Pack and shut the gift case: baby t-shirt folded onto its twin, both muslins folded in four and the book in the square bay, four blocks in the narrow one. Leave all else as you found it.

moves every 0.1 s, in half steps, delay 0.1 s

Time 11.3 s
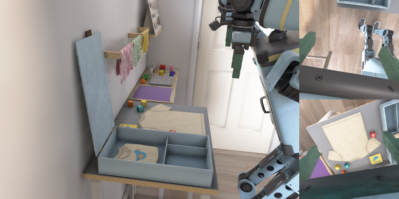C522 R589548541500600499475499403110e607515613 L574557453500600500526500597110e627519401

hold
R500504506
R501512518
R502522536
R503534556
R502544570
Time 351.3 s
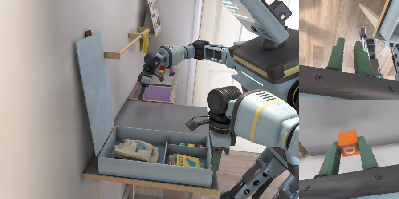C522 R495636595474597502491500400031e578574626 L556619413499600500515500599018e601567351

R536486417498502498500e486492492
R534490415e478490488
R532492413500502500500
R532494415
R532494415
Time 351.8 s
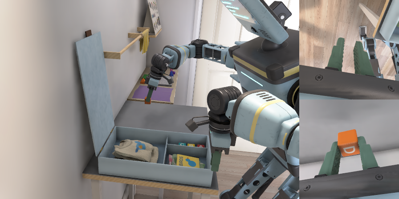C522 R505632572474597503489500401031e574572624 L556619413499600500515500599018e601567351

R532496415500502498500
R532494413
R532494413498502500500
R532494413
R532494415500502500500e449494451
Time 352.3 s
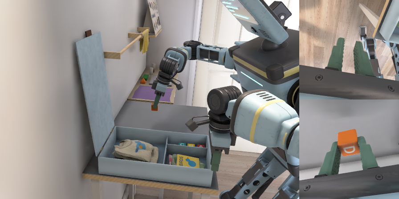C522 R514631546474597503487500401031e560573612 L556619413499600500515500599018e601567351

R532494415
R532494413
R532498415
R530500415500502500500
R530502415
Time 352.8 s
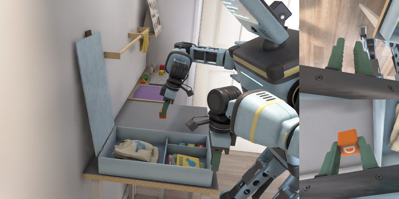C522 R523629522474597504486500401031e545573594 L556619413499600500515500599018e601567351

R530508415e460502419
R528516419
R525524429
R521532444
R513532466
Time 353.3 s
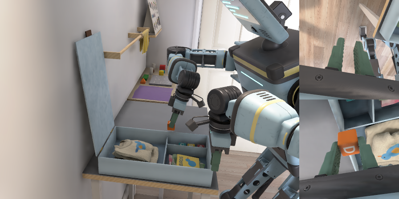C522 R531634500474597504485500401031e537576573 L556619413499600500515500599018e601567351

R506528486
R502518496
hold
hold
hold
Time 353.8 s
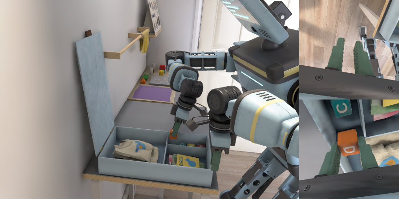C522 R532639497474597504485500401031e537579571 L556619413499600500515500599018e601567351

R500502500
R500506500
R500510500
R500512500
R500512500
R500510500
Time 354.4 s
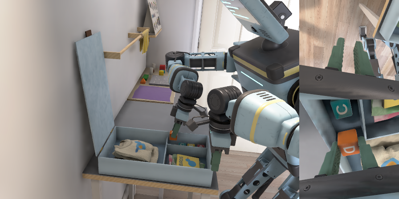C522 R532641497474597504485500401031e537580571 L556619413499600500515500599018e601567351

R500510500
R500510500
R500512500
R500512500
R500510502
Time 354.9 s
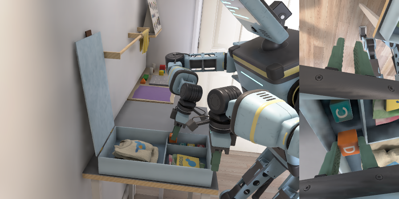C522 R532644497474597504485500401031e537582570 L556619413499600500515500599018e601567351

R500510502
R500512500
R500512498
R500510500
R500510500
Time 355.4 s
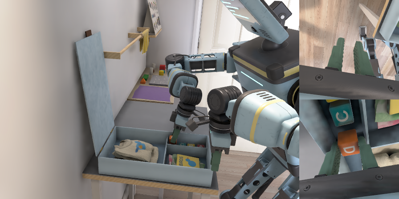C522 R532647497474597504485500401031e537584570 L556619413499600500515500599018e601567351

R500510500
R500510500
R500512500
R500512500
R500510500
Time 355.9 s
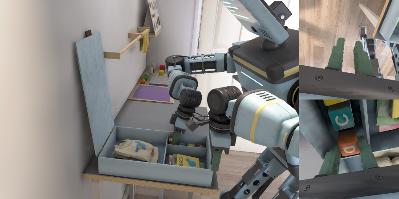C522 R532650497474597504485500401031e537585570 L556619413499600500515500599018e601567351

R500510500
R500512500
R500512500500498500500
R500510500
R500510500
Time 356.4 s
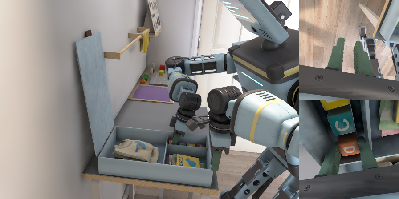C522 R532653497474597504486500401031e538587570 L556619413499600500515500599018e601567351

R500510500
R500500500
hold
R500500500
hold
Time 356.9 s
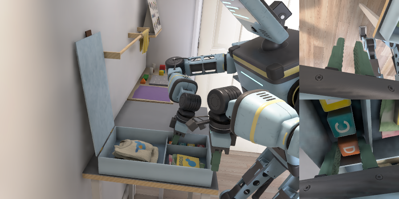C522 R532654497474597504486500401031e538587570 L556619413499600500515500599018e601567351

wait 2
R500500500500500500510
R500500500500500500505
hold
R500500500
hold
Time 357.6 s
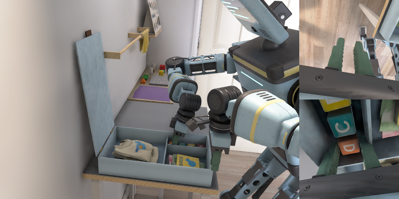C522 R532654497474597504486500401036e538587570 L556619413499600500515500599018e601567351

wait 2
R500494500
R500486500
R500474500
R500466500
R500462500
R500460500
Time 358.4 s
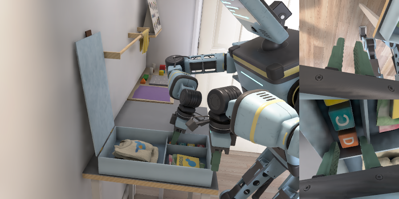C522 R532649497474597503486500401036e537585571 L556619413499600500515500599018e601567351

R500460500
R500464502
R498474500
R500484500
hold
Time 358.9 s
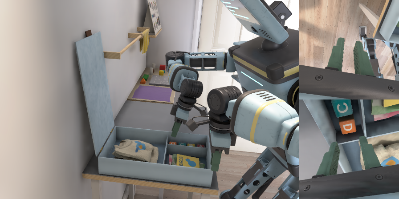C522 R532638497474597503486500401036e537579571 L556619413499600500515500599018e601567351

R500498500
hold
hold
R498494506496504498500
R496488514492506496503
R493476524486510492500
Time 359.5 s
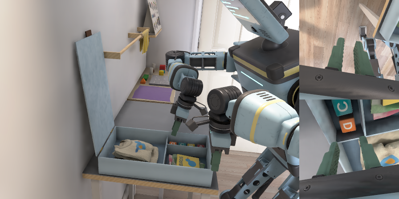C522 R532637498475597502484498401038e537579574 L556619413499600500515500599018e601567351

R487468532482516490500
R483466538478520490500
R483470536476520489500
R481478534478518488500
R477484530478518488500
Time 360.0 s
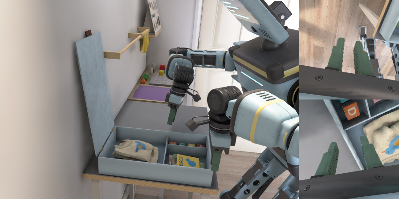C522 R528629507483598486468481407039e545578593 L556619413499600500515500599018e601567351

R475486529476520489500
R473488527476520489500
R473490527478518488500
R473490527478518488500
R473488527476520489500
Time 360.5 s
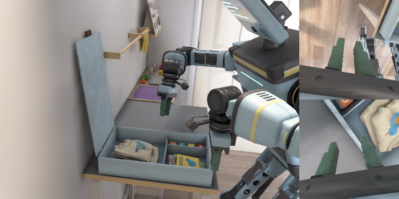C522 R520625515490594467449467421039e554580606 L556619413499600500515500599018e601567351

R473488529476520489500
R473488529478520488500
R473488527478518488500
R473486527476518489500
R471488525476520489500
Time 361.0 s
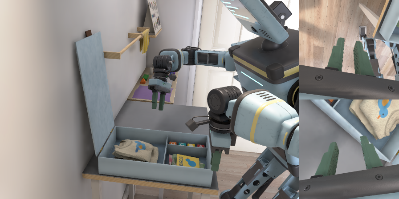C522 R513622523492585448432457440039e563581614 L556619413499600500515500599018e601567351

R470488519476520489500
R470486515478518488500e514498512
R468486511478518488500
R468486505476520489500
R468486503476520489500
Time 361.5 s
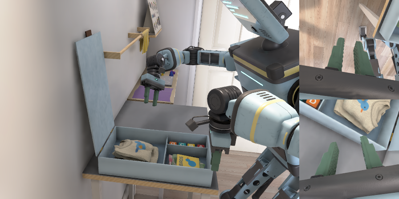C522 R505618528490572432418455464039e567583617 L556619413499600500515500599018e601567351

R468484505478520490500
R468484503478520490500
R466486503476518489500
R466486505476518489500
R466486505478520488500
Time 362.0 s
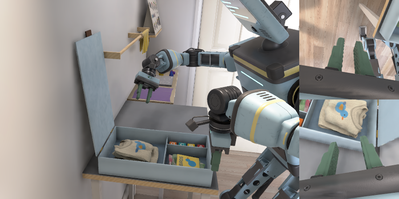C522 R496614529483558421410458488039e568585618 L556619413499600500515500599018e601567351

R468484505478520488500
R468484505476520489500
R466484505476518489500
R464486505476518489500
R464486503476520489500
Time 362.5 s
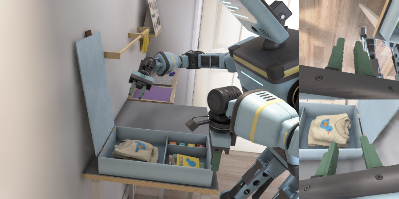C522 R486609530473540413406470516039e568589617 L556619413499600500515500599018e601567351

R466486499478520488500
R466486495478520490500
R464488493476520491500
R462488491476520489500
R462488491478520488500
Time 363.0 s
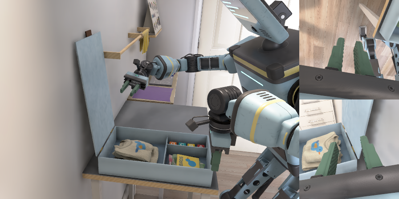C522 R476606529459524412409486538039e566594614 L556619413499600500515500599018e601567351

R464488491478518488500
R464490491476518489500e488512486
R464490491478520490500e490512486
R466490491480518490500e490514484
R476490493484512492500
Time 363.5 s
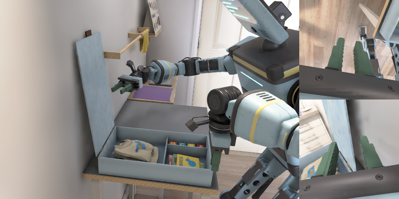C522 R467603527447511416416504554039e563597610 L556619413499600500515500599018e601567351

R486498496490508494500
hold
R498500500498502500500
hold
hold
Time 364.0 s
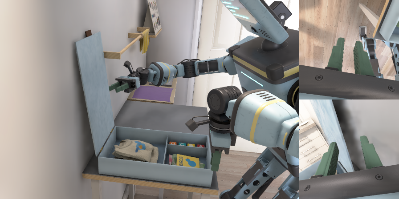C522 R463602526441506419420512559039e562599608 L556619413499600500515500599018e601567351

R500498496
R500498490
R498500482
R495502476
R495502472502500500500
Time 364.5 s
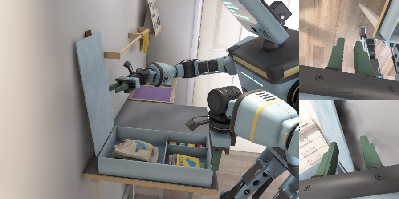C522 R463602523441506419420512559039e561599607 L556619413499600500515500599018e601567351

R497500472
R497498472
R495500470500500502500
R495500472
R497500474
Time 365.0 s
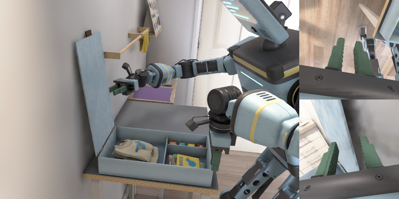C522 R461602515441506419420511559039e557598603 L556619413499600500515500599018e601567351

R498500480
R500500488
R500500496
hold
hold
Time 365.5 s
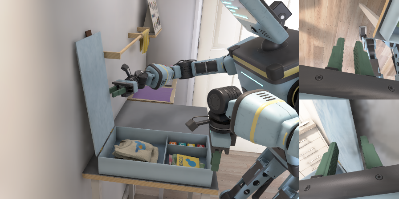C522 R461602512441506419420511559039e555598601 L556619413499600500515500599018e601567351

R500500500500500500496
R500500500500500502500
R502500500500498504492
R506500500500496506500
R508500498500494506500
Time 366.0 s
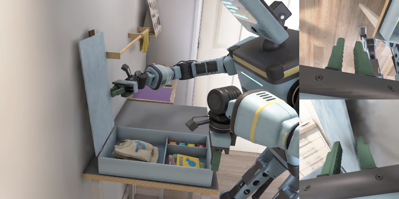C522 R461602512442505419419509558027e556599601 L556619413499600500515500599018e601567351

R510500498500492508500
R510500500500492508496
R510500500502492506500
R508498498502492506500
R510498498500492508500
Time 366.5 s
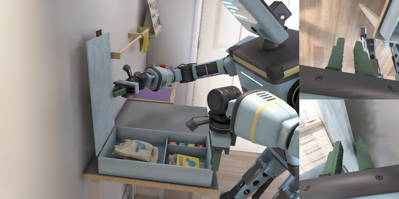C522 R464602511449502414414503552023e557604600 L556619413499600500515500599018e601567351

R510500498500494508497
R510500498500494506500
R512500498500492506500
R512500498502492508500
R510500498502492508500
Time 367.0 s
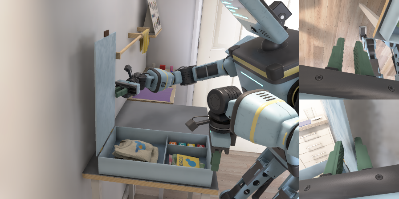C522 R467602511454499411411496546021e558607599 L556619413499600500515500599018e601567351

R510500498500492506500
R510500498500492506497
R512502498502492508500
R512500496502494508500
R510500498502494506500
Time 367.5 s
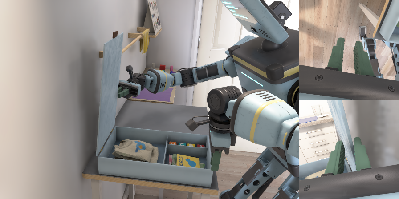C522 R470602510461497408409489539018e559609598 L556619413499600500515500599018e601567351

R510500500502492506500
R508502500502492508500
R508502500502494508500
R510502498502494506500
R512502498502494508500
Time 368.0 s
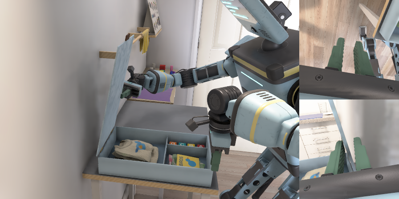C522 R473602510468497405407482532018e559609597 L556619413499600500515500599018e601567351

R510502500502494508500
R510502500502494508497
R508502500502494506500
R508502498502494506500
hold
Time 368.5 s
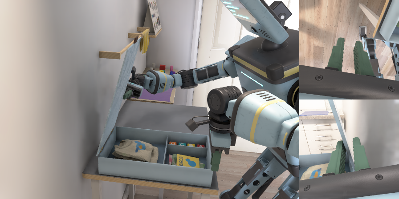C522 R475603510473497404407476527015e559610597 L556619413499600500515500599018e601567351

R502500500500498502500
hold
hold
R502500500500500502500
R506502500502498504500
R512504498504496508500
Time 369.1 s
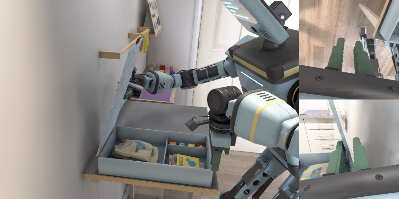C522 R476603509474497403407474525015e559611597 L556619413499600500515500599018e601567351

R516506498504494512500
R518506498504492514500
R520506498504492516500
R520508496504494516500
R520508498504494516500
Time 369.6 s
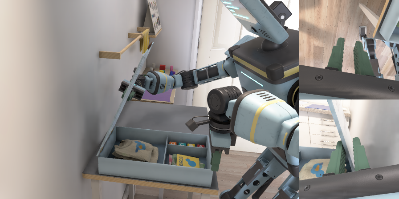C522 R481605509481499402410461518015e560612597 L556619413499600500515500599018e601567351

R520510498504496516500
R520510498502496516500
R520512498502496516500
R520510498504498518500
R520512498504500518500e512504510
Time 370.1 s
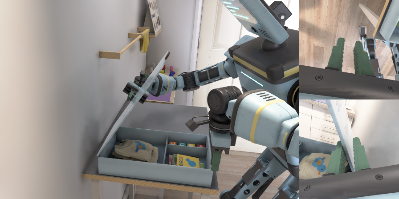C522 R487607508485500401416446512015e563614598 L556619413499600500515500599018e601567351

R520512498502500518500e514506510
R520514498500500516500
R518514498500500516500
R516514498502500518500
R516516498504500518500
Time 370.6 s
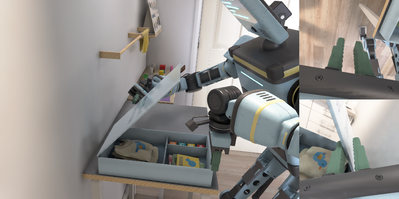C522 R492611507486500401427433511015e567617600 L556619413499600500515500599018e601567351

R516518498504498516500
R516516498502498516500
R516518498502498516500
R516518498504498518500
R514518498506498518500
